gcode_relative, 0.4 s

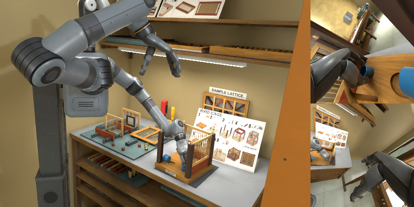R 301 -241 1441, 0 0 -100, 100 0 0, 96, tips 17 -13 122, 29 106 123, 6 107 125, -18 107 121. L 548 35 890, 27 -24 -93, 16 97 -21, 19, tips 17 -22 123, 26 -70 125, 6 -45 63, -14 -43 56. Camera 94 -1092 1588, 22 93 -29, 98 -21 6

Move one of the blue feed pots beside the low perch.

T2 G91 G1 X0.3 Y-0.1 Z-2.1 A0.0 B0.0 C0.0 S4.5
